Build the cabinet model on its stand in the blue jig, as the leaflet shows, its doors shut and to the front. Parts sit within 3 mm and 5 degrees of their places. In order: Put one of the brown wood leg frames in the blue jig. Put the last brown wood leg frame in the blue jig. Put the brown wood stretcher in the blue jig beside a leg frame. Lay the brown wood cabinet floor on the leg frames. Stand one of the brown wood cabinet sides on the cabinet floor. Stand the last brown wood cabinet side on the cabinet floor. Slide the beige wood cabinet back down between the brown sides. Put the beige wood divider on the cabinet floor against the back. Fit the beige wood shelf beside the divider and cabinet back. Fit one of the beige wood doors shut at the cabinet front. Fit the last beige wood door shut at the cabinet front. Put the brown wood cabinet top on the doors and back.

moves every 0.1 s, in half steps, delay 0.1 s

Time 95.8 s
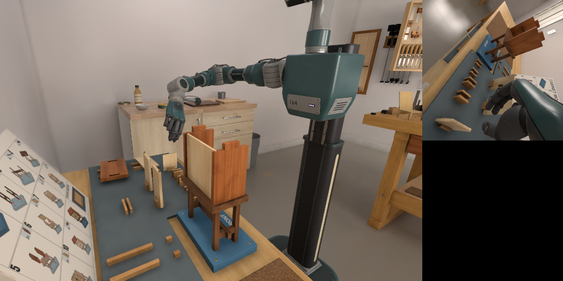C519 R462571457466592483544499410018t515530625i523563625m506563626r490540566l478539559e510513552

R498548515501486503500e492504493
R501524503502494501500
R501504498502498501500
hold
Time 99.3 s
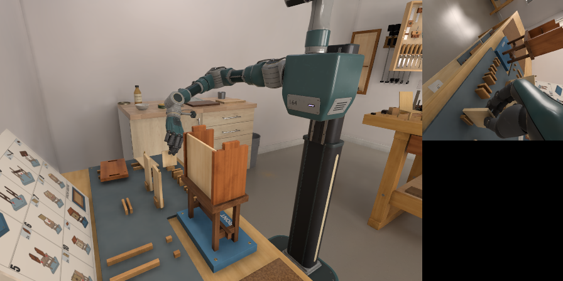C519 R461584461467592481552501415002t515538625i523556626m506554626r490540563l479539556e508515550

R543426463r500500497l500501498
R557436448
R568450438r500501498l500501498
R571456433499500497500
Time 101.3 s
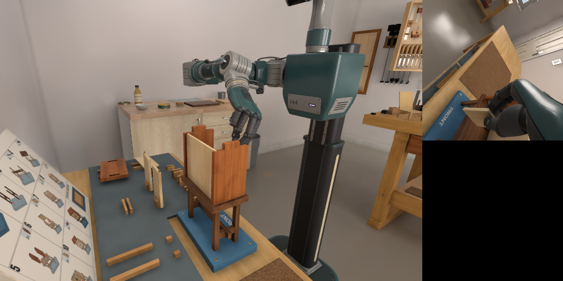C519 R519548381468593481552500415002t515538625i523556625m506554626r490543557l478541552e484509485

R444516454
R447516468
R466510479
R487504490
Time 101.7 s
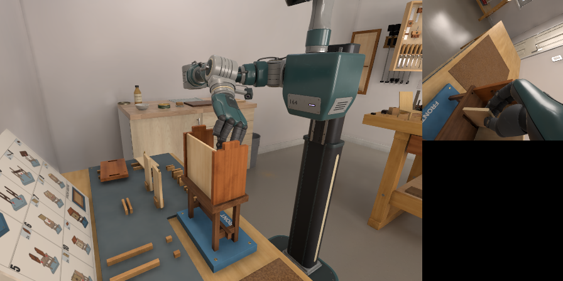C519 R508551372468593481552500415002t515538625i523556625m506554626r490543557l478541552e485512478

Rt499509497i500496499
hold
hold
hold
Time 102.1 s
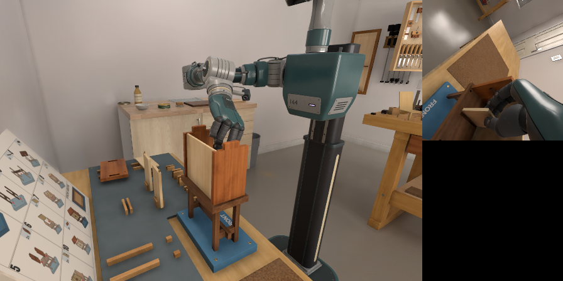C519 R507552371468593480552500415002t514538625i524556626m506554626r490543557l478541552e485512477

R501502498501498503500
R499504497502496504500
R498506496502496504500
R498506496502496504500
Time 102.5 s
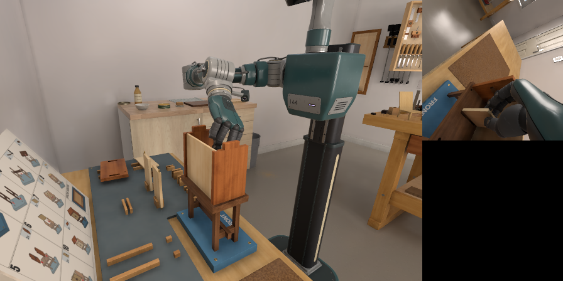C519 R506552371467592480554502416002t514538625i524556626m506554626r490543557l478541552e485512477

R499506497502494504500
R499504497502496504500
Re500492496
hold
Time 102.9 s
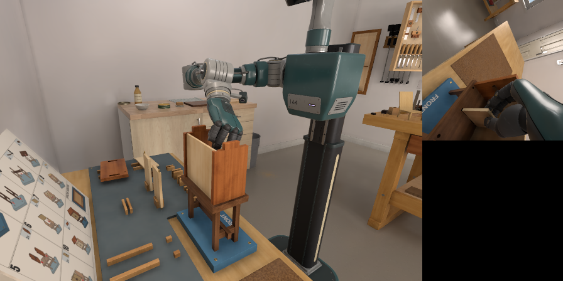C519 R505554370465592481556504417002t514538625i524556626m506554626r490543557l478541552e485512476

R503500499
hold
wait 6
R504502498
R504506498
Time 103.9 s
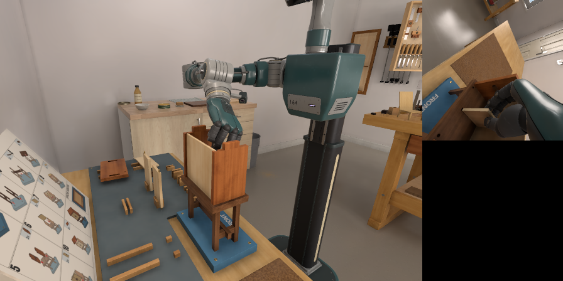C519 R505554370465592481556504417002t514538625i524556626m506554626r490543557l478541552e485511476

R503510499
R503512499
R503514499
R503512499
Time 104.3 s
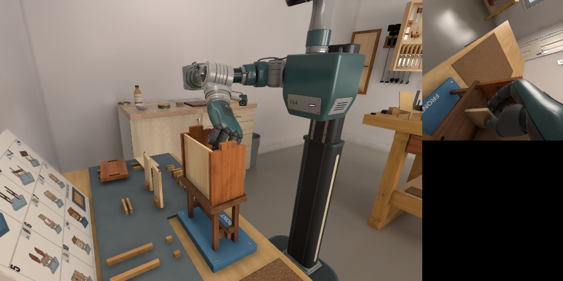C519 R505556370465592481556504417002t514538625i524556626m506554626r490543557l478541552e485512476

hold
hold
Rt501507498m500496499
Rt500502499i500499499m500499499
Rt500499500i500501500m500501500
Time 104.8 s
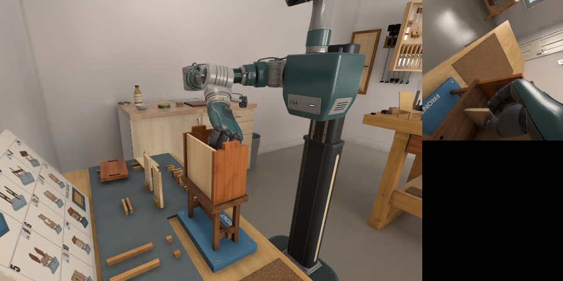C519 R505556370465592481556504417002t514538625i524555625m506554626r490543557l478541552e485513476

Rt500499500i500502500m500502500
Rt500499500i500502500m500502500
Rt500498500i500503500m500503500
Rt500495500i500506500m500506500r500499501l500499501
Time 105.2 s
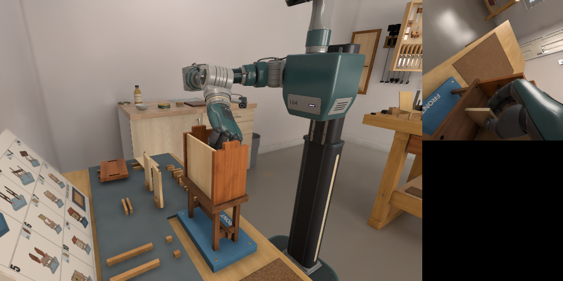C519 R505557370465592481556504417006t514536625i524557625m506556626r490543557l478541552e485513476

Rt501493499i500507500m500507499r500498504l500499504
Rt501495499i500504500r500500504
Rr500499503l500500503
R503494499r500500502
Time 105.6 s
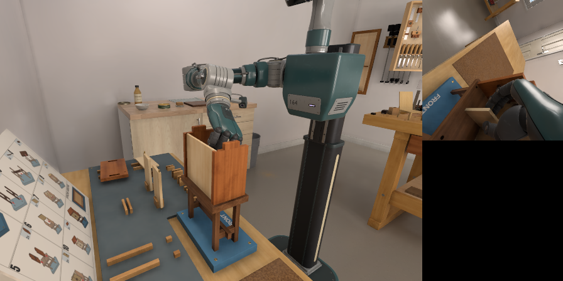C519 R505557370465592481556504417019t515530624i524564625m506563625r490541561l478540556e485513476

R504472500t500501500r500500502l500500502
R510446503r500500502
R528430515r500500502
R544428524r500500502l501500501
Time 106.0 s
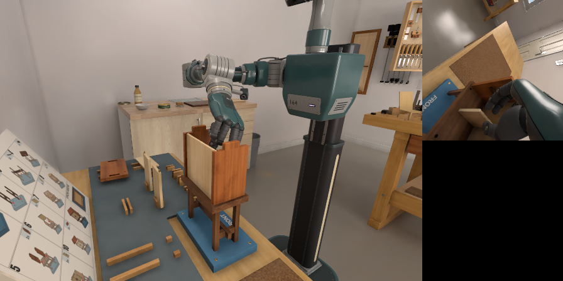C519 R507549371465592481556504417018t515530624i524564625m506564625r490541564l478540558e485510476

R546438525r500500502
R537454520e500466507
R520476510r500499501l500499501e502478501
hold
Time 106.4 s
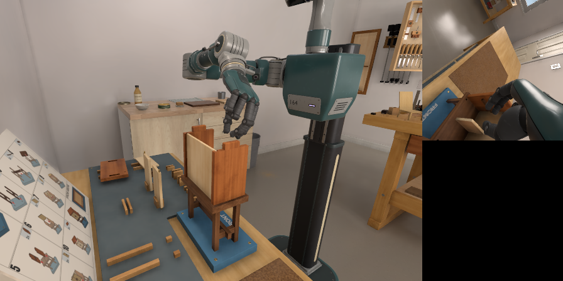C519 R515537376465591481556504417018t515531624i524564625m506564625r490541566l479540558e485502477

R504500498
hold
R504500500
Rt500495501i500506502m500496498
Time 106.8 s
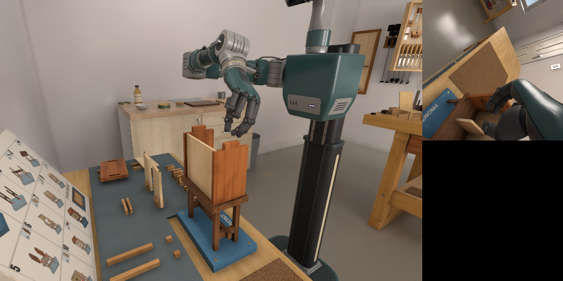C519 R515537376465592481556504417018t515531624i524564625m506564625r490540566l478539559e485501477

Rt500483503i498520503m499485486
Rt500468501i495532501m499480468
Rt500464498i495534497m500487460
Rt500473496i494522495m501497467
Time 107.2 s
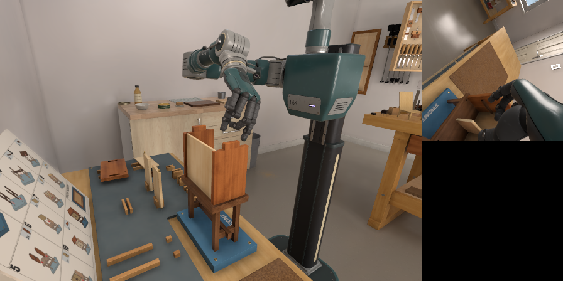C519 R515537376465592481556504417044t515508627i521590628m505545601r490540566l478539559e485501477

Ri495510497m501500481
hold
hold
R509480512500504500500t500502501i499497501m500499499
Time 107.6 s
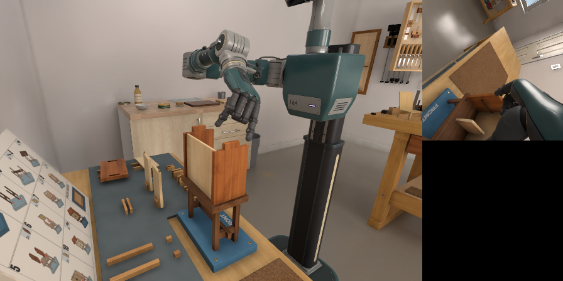C519 R515537376465592481556504417071t515488623i515605624m506544575r490540566l478539559e485501477

R512462531500510500500t501508501i500491501
R495464558499518502500t500511501i500486501
R470478580497524501500t500513501i500487497
R452494588496528500500i500488490
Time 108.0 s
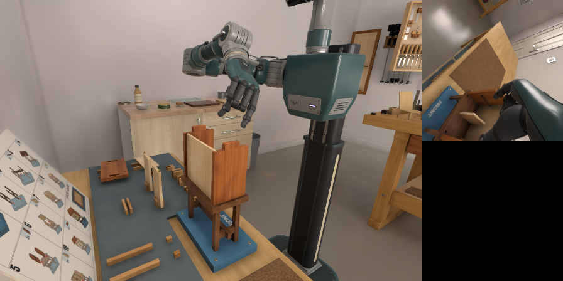C519 R514531385463591484548504412057t515496624i515593625m506543575r490540566l478539559e484498483

R443510587495530501500t500505499i500494492
R439522582493532500500t500501498i500497493e513520610
R436528578491532499500t500505493e522520607
R436532576490532497500t500504493
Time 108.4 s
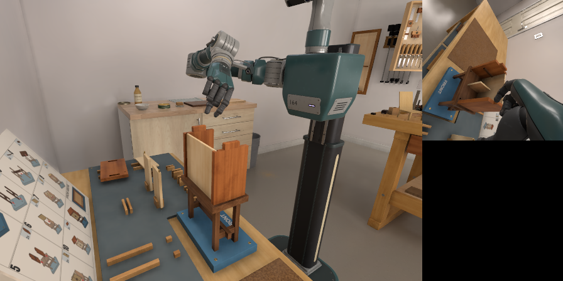C519 R500533404460591487526498403044t515504624i515583616m506543575r490540566l478539559e485501506

R435536573489534496500t500504492
R433540572488534493500t500503496i500499500
R432542571487534490500t500505500i500495499m500500499r500500499
R434544567489532487500t500500499i500500499m500500499r501500500
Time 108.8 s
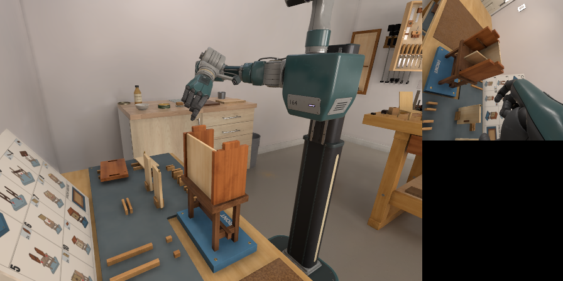C519 R485542421462592489501489401038t515510616i515583615m506543575r490540566l478539559e493508528

R433544565490532485500t500500497i500501500m500501500r500500501
R435546561490532482500m500500501r500500501
R436548559491530480500
R436550559492530479500
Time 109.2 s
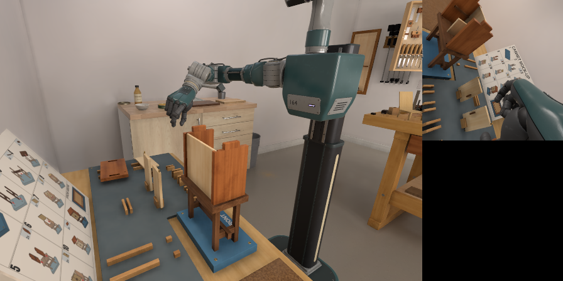C519 R470552435471595490475482405037t515511614i515583615m506544575r490540567l478539559e502511543

R435550557494530480500
R436552555495530478500
R437554553496528476500
R437558553496528476500
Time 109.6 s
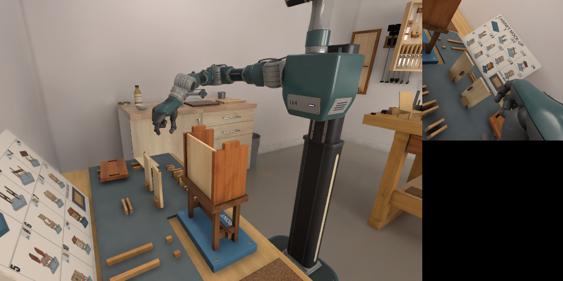C519 R456564448486599490451485414037t515511613i515583615m506543575r490540567l478539559e507513548

R436562552497530477500e494502494
R436568552498530480500
R438570549498528480500
R447576545499526483500
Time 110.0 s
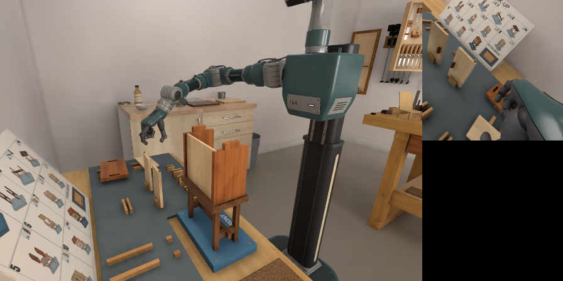C519 R442579460501599489432493427037t515511613i515583615m506543575r490540567l478539559e506514547

R454574538498522487500
R471564525498516492500
R488546512500510496500
R498524503501506498500
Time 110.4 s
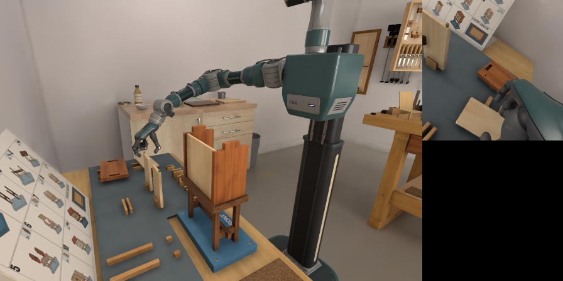C519 R433594467509599487422499438037t515511613i515583615m506543575r490540567l478539559e503519543

hold
hold
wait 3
R504496498
hold
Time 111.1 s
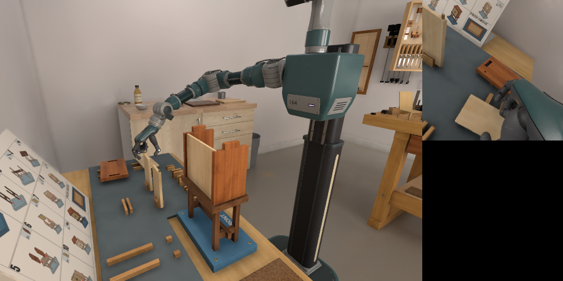C519 R433596467510599487420500439037t515511613i515583615m506543575r490540567l478539559e502520542

hold
hold
R503500499496500507500
R503502499493500512500
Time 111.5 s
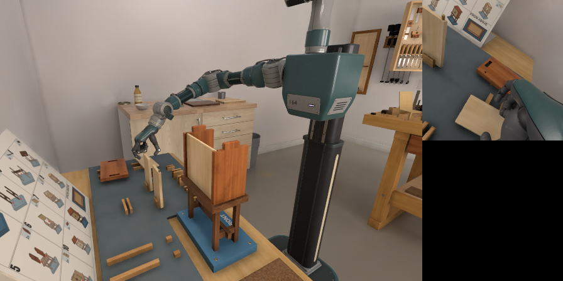C519 R433596467509599487420499439037t515511613i515583615m506543575r490540567l478539559e502520542

R503504499490500517500
R503504499489502519500
R505506499488502521500
R505504496488500521500
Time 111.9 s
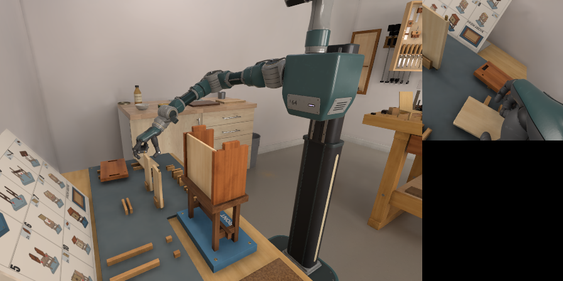C519 R432597466496598479421484441037t515511613i515583615m506543575r490540567l478539559e505520545

R504504498490500517500
R505504499493500512500
R505502499496500507500
hold
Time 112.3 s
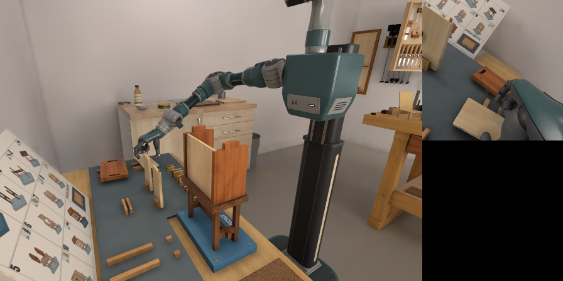C519 R432598466486595472424472442037t515511613i515583615m506543575r490540567l478539559e507522547

hold
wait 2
R507500497
hold
R507500497
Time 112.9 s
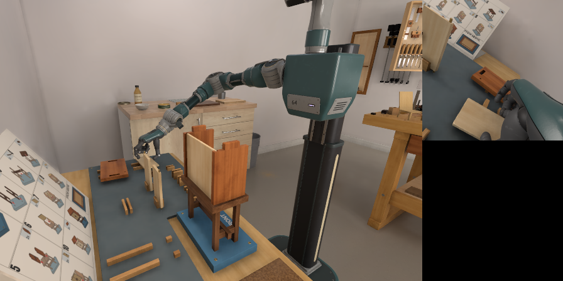C519 R432598466485595472424471442037t515511613i515583615m506543575r490540567l478539559e507522547

hold
hold
hold
R504496498505500491500
R503494499510500483500e480470486
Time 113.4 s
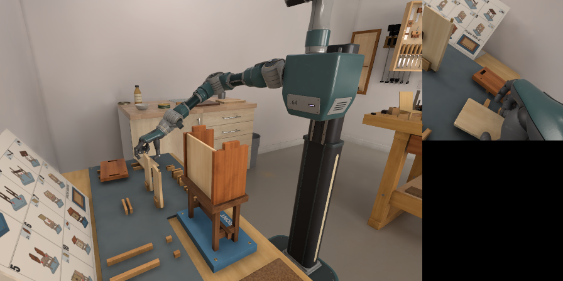C519 R432598466486595472424472442037t515511613i515583615m506543575r490540567l478539559e508522547

R501490498513500478500
R504490498516500474500
R505490499514500476500
R504490498510498483500
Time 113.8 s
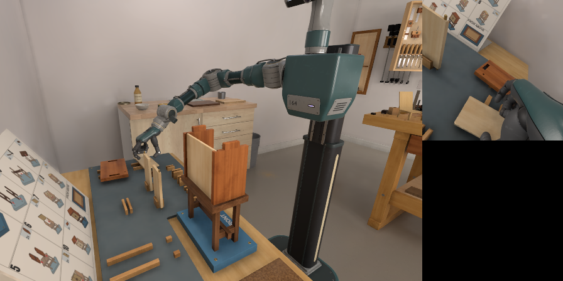C519 R432597466503598482420492440037t515511613i515583615m506543575r490540567l478539559e503518544

R504494498506498490500
hold
R503498499
hold
R503498499499502502500
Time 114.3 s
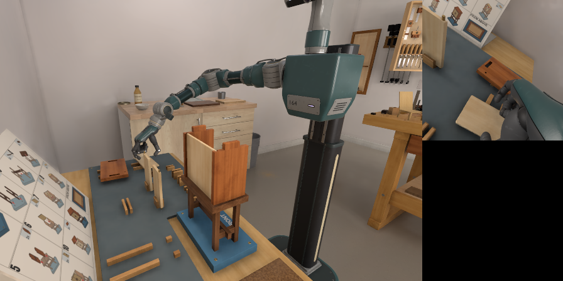C519 R433596466510599486421499439037t515511613i515583615m506543575r490540567l478539559e502518542

R503500499498502508500
R503502499494500513500
R504504500491500515500
R504506500489502519500
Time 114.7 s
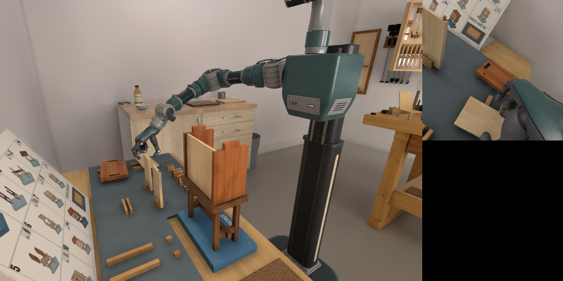C519 R432596466503598483420492440037t515511613i515583615m506543575r490540567l478539559e503518543

R505506499489502522500
R505506499489502522500
R505504499490500517500
R507504497492500514500
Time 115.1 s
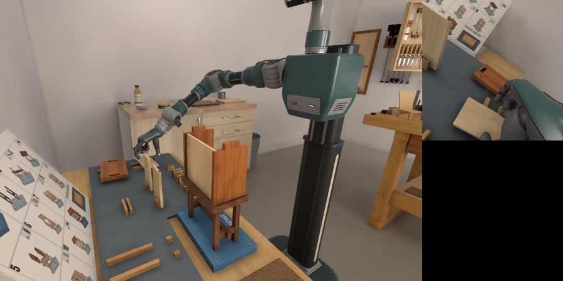C519 R432598466488596475422475442037t515511613i515583615m506543575r490540567l478539559e506519546

hold
hold
hold
hold
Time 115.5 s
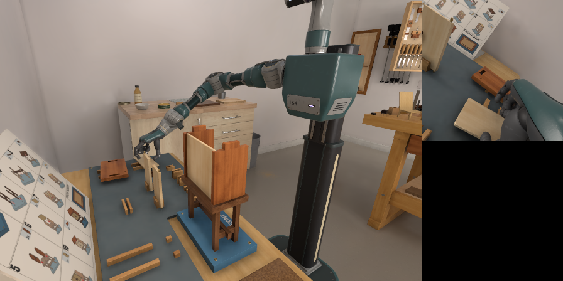C519 R432598466484595472423470443037t515511613i515583615m506543575r490540567l478539559e507522547

R504514500
R504530500
R505534499
R503526499
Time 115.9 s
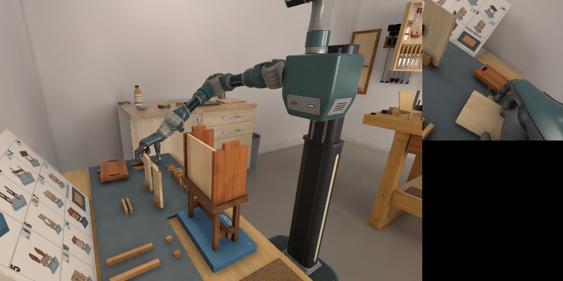C519 R432602466484595472423471443037t515511613i515583615m506543575r490540567l478539559e507524547

R503516499
R503514499500500500500
Rt499497502
hold
Rt500500498i500498496
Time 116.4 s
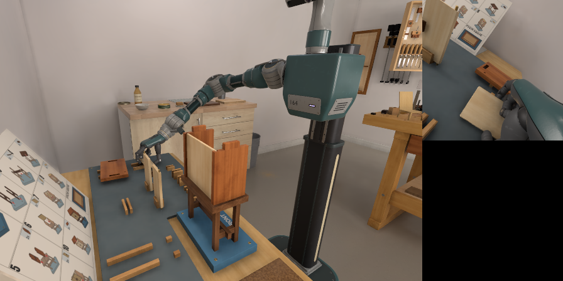C519 R433603466484595472423470443035t515513612i515583615m506543575r490540567l478539559e507526546

Rt501503495i501495493
Rt501504495
Rt500500502i500499501m500500499r500500499
Rt499502503i501495502m500500497r500500498l501500499
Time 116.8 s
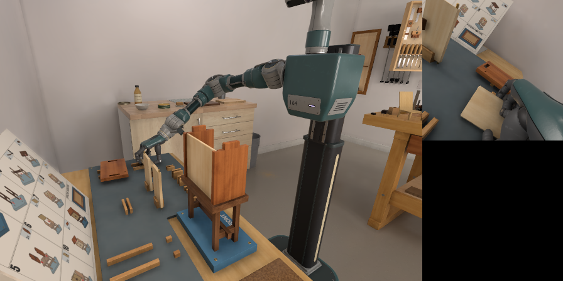C519 R432604466484595473423471443033t516514608i515582610m506544575r490540567l478539559e507526546

Rt498505502i501492500r500500497l501500497
R503502499i501493499m500500497r500500497
R503480495m500500497r500500497
R509454489t499506500m500500497r500500497l501500498
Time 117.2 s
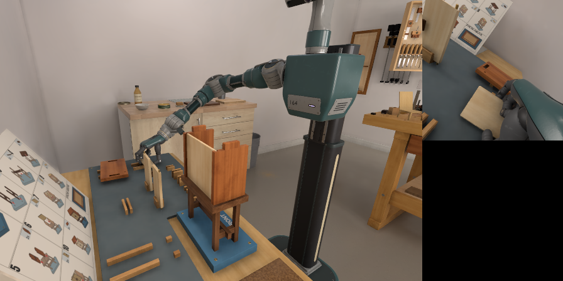C519 R432604466484595472423471443032t516514610i515579612m506544572r490540564l479539557e507526546

R522430471t500506499m500500497r500500497l501501498
R536420456m500500497r500500497l500501498
R543418444500502500500m500500497r500500497l500500498
R544422443i500499499m500500497l500500498
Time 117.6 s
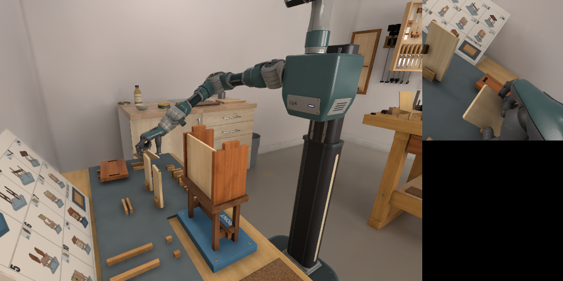C519 R436591460484595472423470443025t515519610i516575611m506544568r490540560l479540554e508522548

R545426441498502499500m500500497r500501498l500501498
R546426439t501495498i500504497m500499508r500500507l500499506e489488491
R548428436t501498497i500502497
R548428436i500501498l500499506
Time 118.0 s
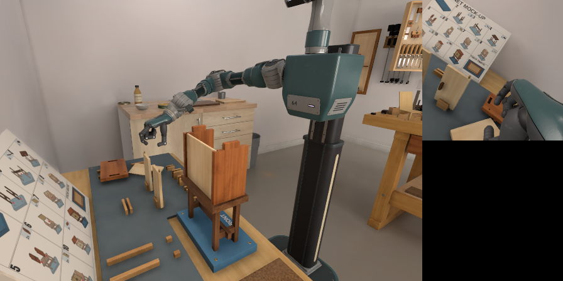C519 R445574447484595472422470445025t515519609i516575610m506544567r491540559l479540553e507519548

R551432435498502499500t501502498i501495499m500501502
R551434435t501505500
R540450449t501505500i501495500
R519476476i500495500
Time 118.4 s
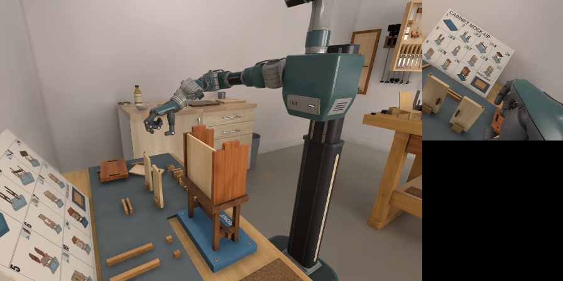C519 R456559433484594471422470446023t517520606i517573608m506544574r491540566l479539559e502520541

R506494494i500495500
Ri500495500
Rt500503500i501495500
Rt500503500i501495500
